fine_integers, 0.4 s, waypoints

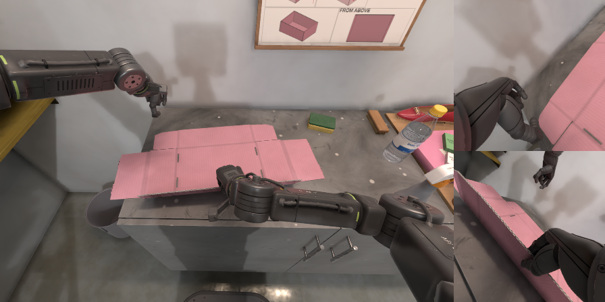R 415 20 860, 15 8 -99, 91 37 17, 0, tips 14 33 104, 17 44 105, 4 42 104, -11 38 102, -23 40 92. L 630 220 949, -9 1 -100, -99 9 9, 25, tips 13 -13 90, 13 -66 91, 5 -36 63, -8 -33 56, -18 -33 50. Base. Head 2 51. Camera 129 3 1381, 62 2 -78, 3 -100 0
41471,1969,86042,17065,25338,2340,0,1350,3324,10365,1742,4445,10543,402,4241,10393,-1121,3792,10204,-2289,4030,9197,63031,22050,94915,20775,-22757,-1005,2497,1327,-1345,9004,1322,-6556,9115,488,-3647,6258,-845,-3344,5586,-1830,-3311,5013,0,0,0,274,8939

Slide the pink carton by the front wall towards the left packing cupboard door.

39841,5236,86010,17885,24666,2306,0,1635,6420,8567,1566,2305,9395,402,3633,10089,-878,3373,9908,-2267,4115,9195,63108,22000,94863,20769,-22755,-1007,2525,1313,-1336,8999,1313,-6510,9144,487,-3646,6248,-850,-3347,5569,-1816,-3312,5008,-7,-3,-5,278,8928
